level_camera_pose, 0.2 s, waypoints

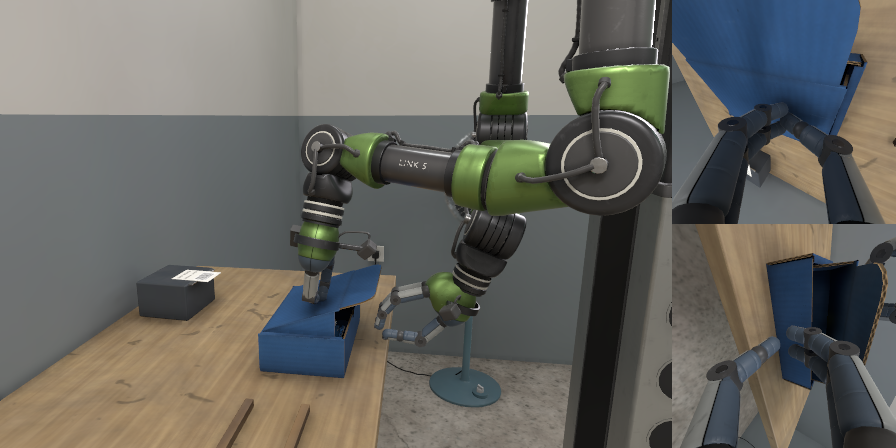R 85 342 742, -86 49 14, -48 -87 8, 8, tips 0 -13 146, 12 11 147, -12 12 147. L -35 282 734, -8 89 46, -22 43 -88, 0, tips 0 4 144, 12 -4 147, -12 -4 146. Base. Camera 396, 0 22 98, 100 0 0
R521586435414549514452413508008t500500500i500500500m500500500 L491570433492589546478543412000t500500500i500500500m500500500 B500500500

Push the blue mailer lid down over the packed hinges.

R526578435424564513437423510008 L491573432490589543477540411000i500502500m500501500
